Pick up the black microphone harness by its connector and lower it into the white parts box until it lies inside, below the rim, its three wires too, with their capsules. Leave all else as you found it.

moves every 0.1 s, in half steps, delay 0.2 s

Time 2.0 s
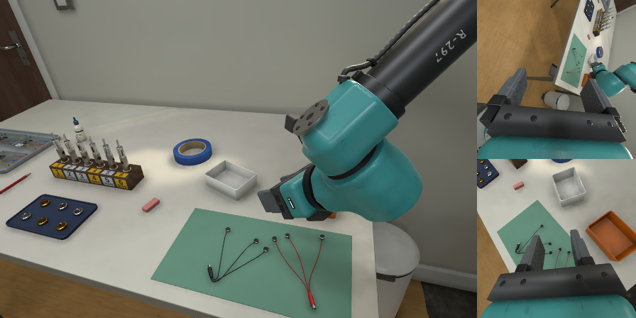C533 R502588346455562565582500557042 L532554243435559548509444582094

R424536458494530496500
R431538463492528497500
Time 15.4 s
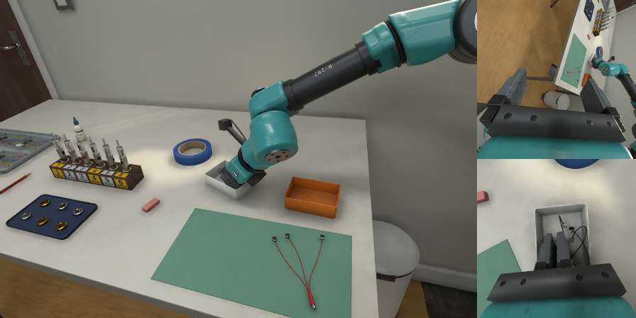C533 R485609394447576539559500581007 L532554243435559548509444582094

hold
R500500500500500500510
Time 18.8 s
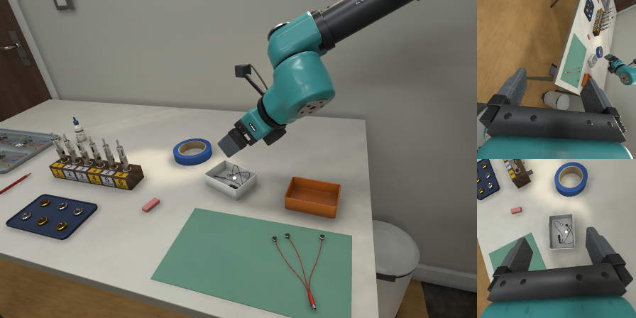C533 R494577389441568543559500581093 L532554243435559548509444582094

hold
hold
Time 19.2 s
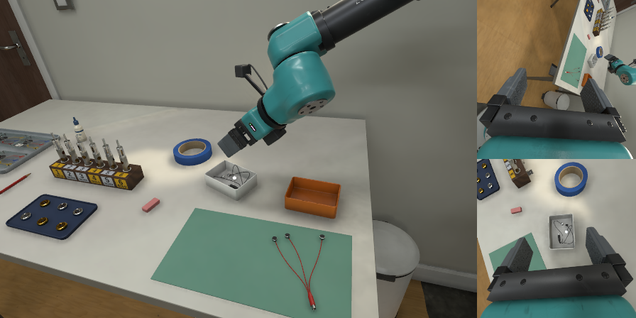C533 R494577389441568543559500581093 L532554243435559548509444582094

hold
R498506504500498500460
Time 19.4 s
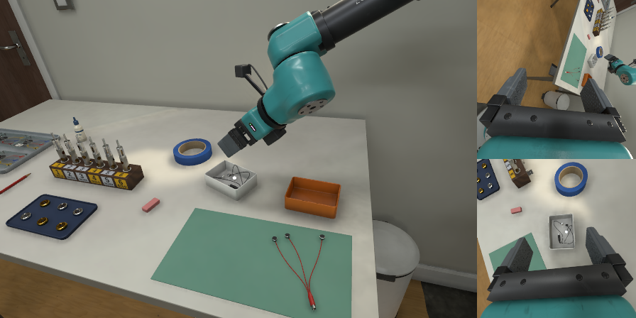C533 R494577389441568543559500581093 L532554243435559548509444582094

R497514508498498498460
R497522512498496496460
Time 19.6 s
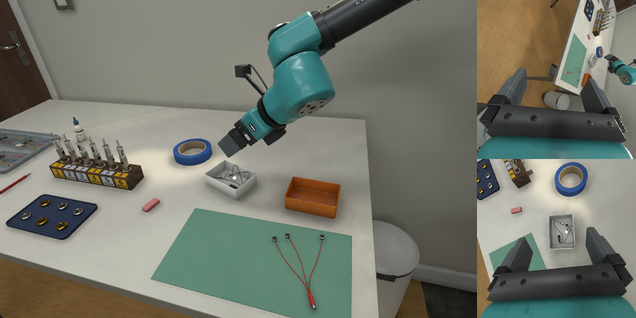C533 R493578389441568543558500581091 L532554243435559548509444582094

R495528514498494494460
R495532514496492494460
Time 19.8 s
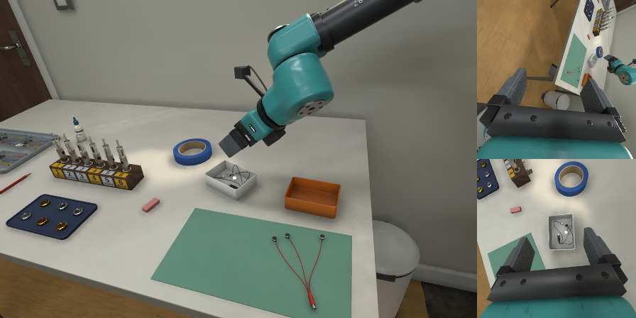C533 R493580390441570541557500582073 L532554243435559548509444582094

R493532515496490494460
R493530517495490492460
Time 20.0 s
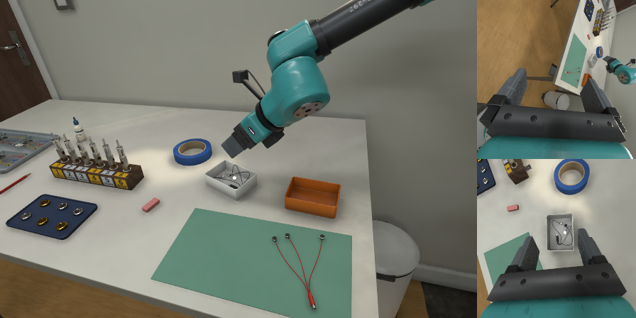C533 R492584392442572538555500584055 L532554243435559548509444582094

R493532515495492492460
R493530515496492494463
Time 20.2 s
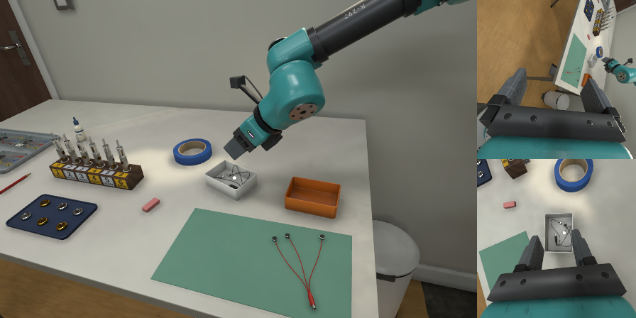C533 R492587394443574535551499586037 L532554243435559548509444582094

R495532514496492494500
R495530514496492494500
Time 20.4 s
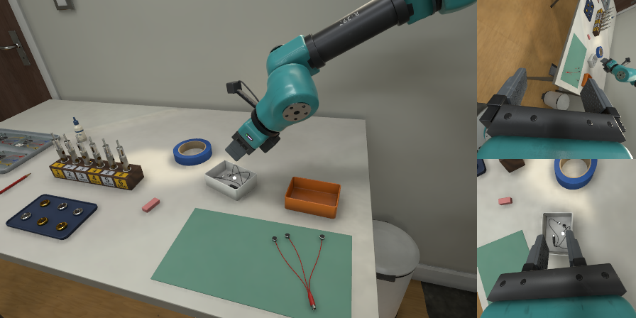C533 R491590395443576533550499587023 L532554243435559548509444582094

R497532510498494494500
R497532508
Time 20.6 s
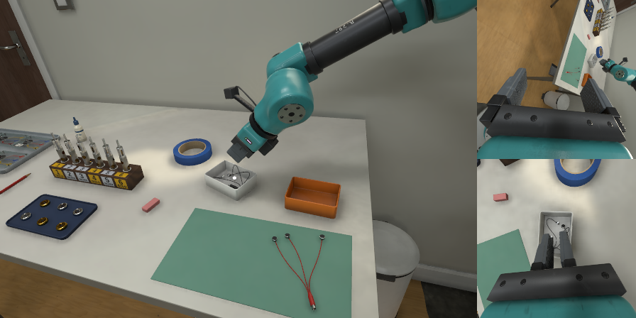C533 R490593397444577530547500588005 L532554243435559548509444582094

R496528506500498500500
R498530504
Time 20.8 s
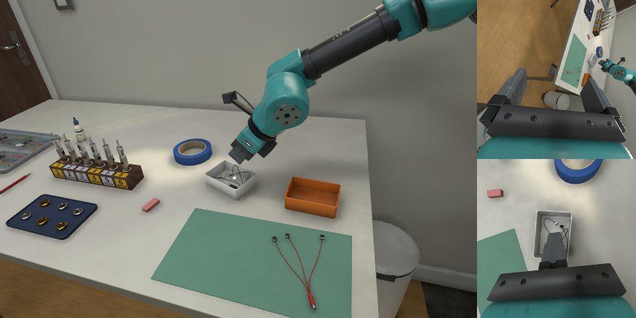C533 R490597398445579528545499589000 L532554243435559548509444582094

R500528502
R500526500
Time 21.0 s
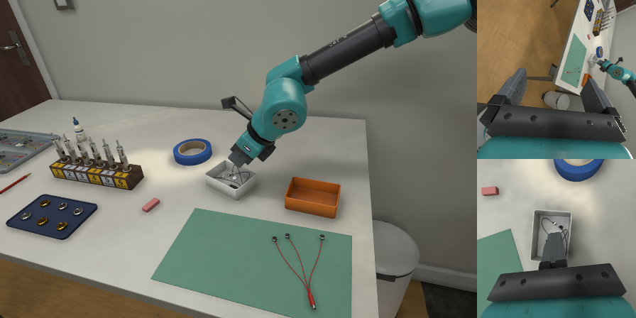C533 R490601398445579528545500590000 L532554243435559548509444582094

R496524500
R490520501
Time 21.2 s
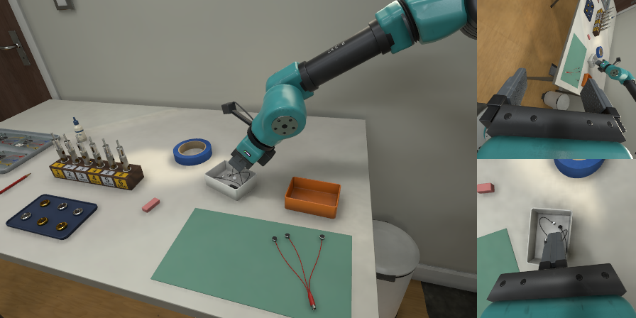C533 R490603398445579528545500589000 L532554243435559548509444582094

R486516501
R482512499
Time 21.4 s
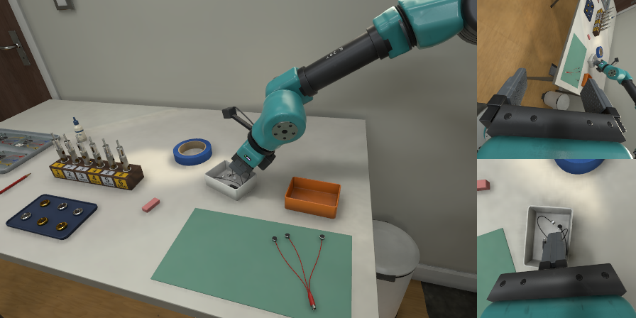C533 R489606398445579528545500589000 L532554243435559548509444582094

R478508500
R476502500
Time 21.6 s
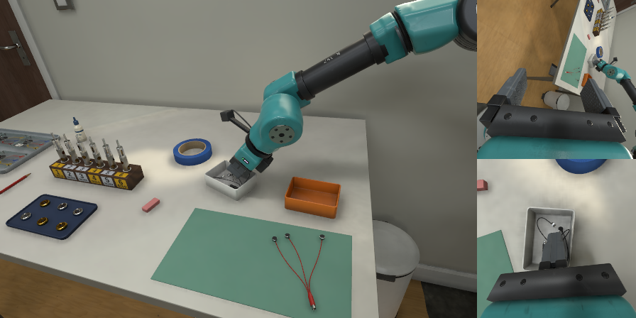C533 R487607399445579528545500589000 L532554243435559548509444582094

R476502500
R476500500
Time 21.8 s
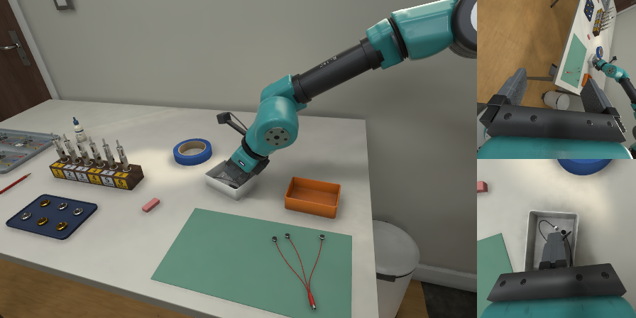C533 R484608399445579528545500589000 L532554243435559548509444582094

R476502500
R478500502
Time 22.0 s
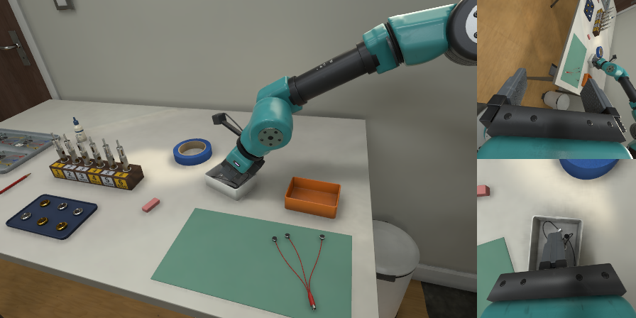C533 R482608399445579528545500589000 L532554243435559548509444582094

R484500501
R492500501
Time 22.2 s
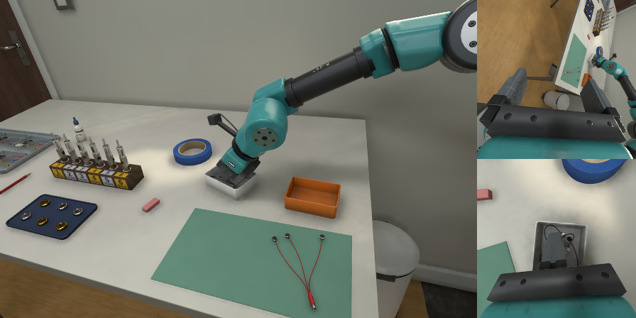C533 R479608399445579528545500589000 L532554243435559548509444582094

hold
hold
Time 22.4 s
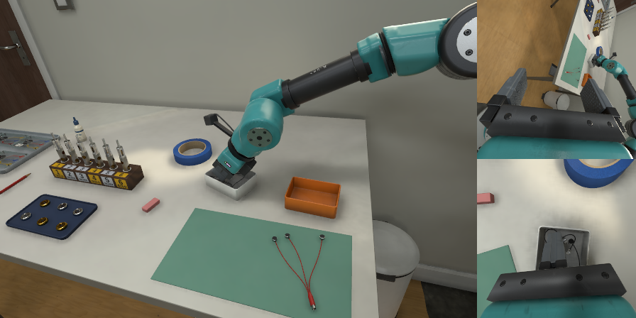C533 R478608399445579528545500590000 L532554243435559548509444582094

hold
R500494500
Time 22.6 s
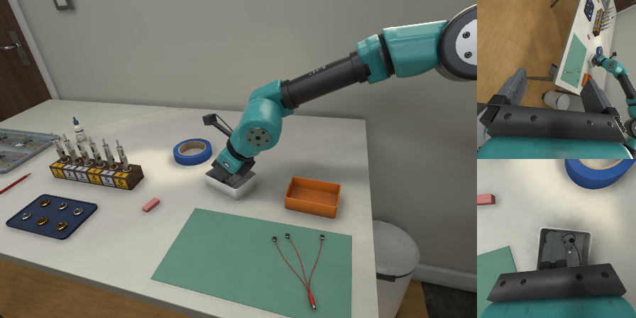C533 R478608399445579528545500589000 L532554243435559548509444582094

R500486500
R500474500
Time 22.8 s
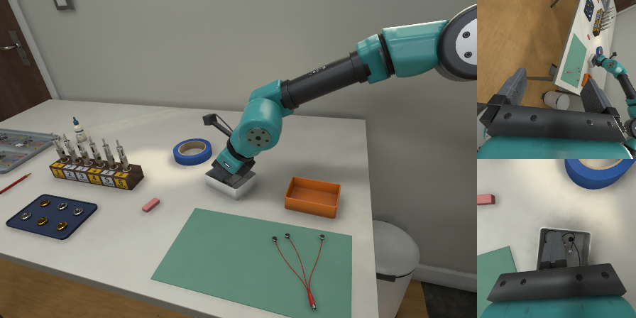C533 R478608399445579528545500589000 L532554243435559548509444582094

R500462500500500500529
R506448498
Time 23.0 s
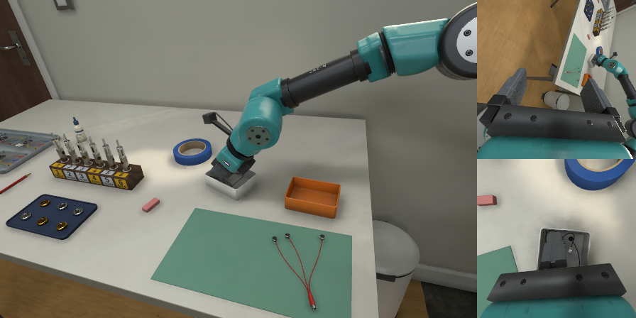C533 R478606399445579528545500589000 L532554243435559548509444582094

R513440493500500502540
R527436488503500508540
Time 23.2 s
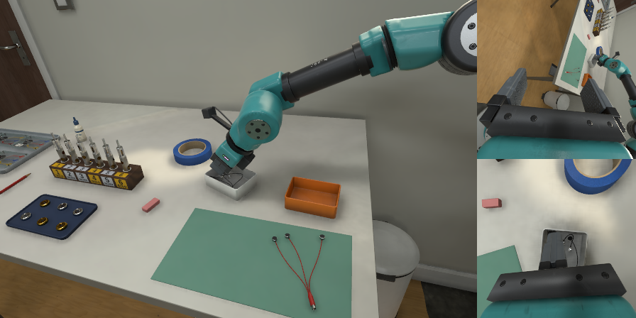C533 R478601399445579528545500589003 L532554243435559548509444582094

R541440483505500512540
R547442480507500513540
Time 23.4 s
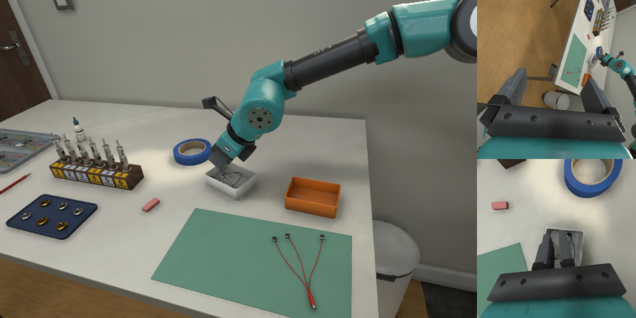C533 R481592397443577529545500589026 L532554243435559548509444582094

R545450480507500511540
R537458483505500510540
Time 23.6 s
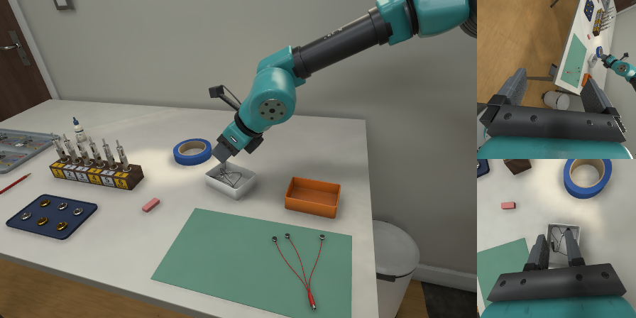C533 R485587396440574530545500589039 L532554243435559548509444582094

R529468488502500506540
R519480492500500504532
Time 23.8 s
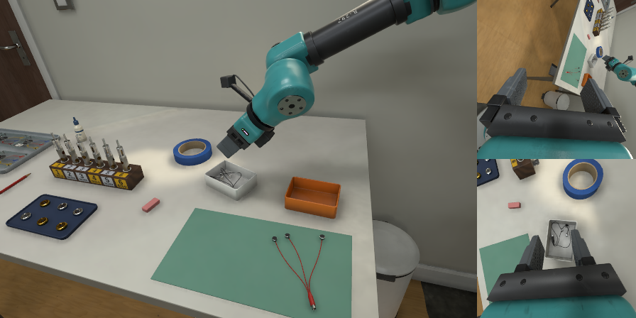C533 R491581393436570532545500589062 L532554243435559548509444582094

R512490495
hold
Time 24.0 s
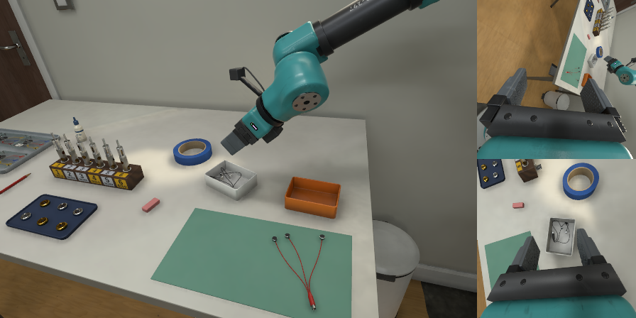C533 R493579393435569533545500589075 L532554243435559548509444582094

R500498498
hold
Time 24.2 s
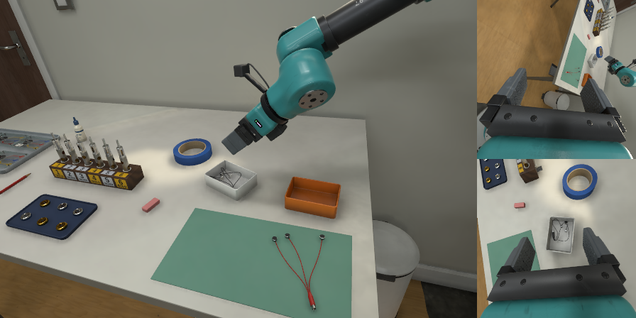C533 R494578392434568532545501589093 L532554243435559548509444582094

hold
R496506502500500498460
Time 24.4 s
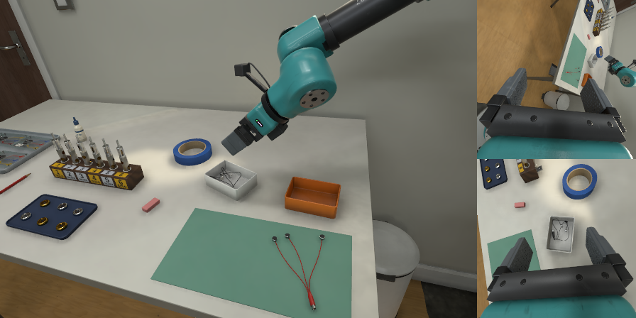C533 R493578392435568532545501589094 L532554243435559548509444582094

R493512507500502498460
R485522509498504496460
